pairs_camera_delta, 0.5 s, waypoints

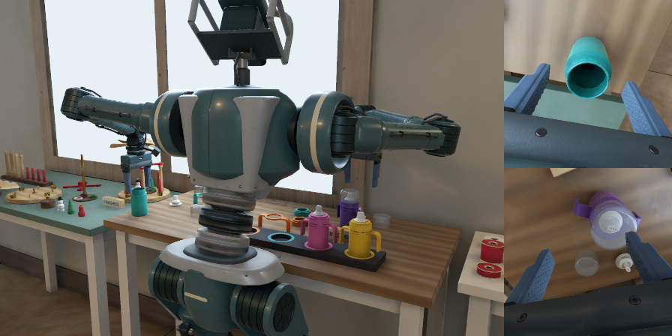R 345 41 1386, 0 98 20, -78 -12 61, 82. L -414 67 1594, 1 98 21, -53 18 -83, 82. Base. Camera 483, 0 -98 -19

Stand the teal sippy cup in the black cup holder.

R: position x=+0 y=+0 z=+0 | L: position x=-1 y=+40 z=+9 rotation rx=+0.2 ry=+0.0 rz=+0.1 | base forward=+0 left=+0 turn_left=+0.0
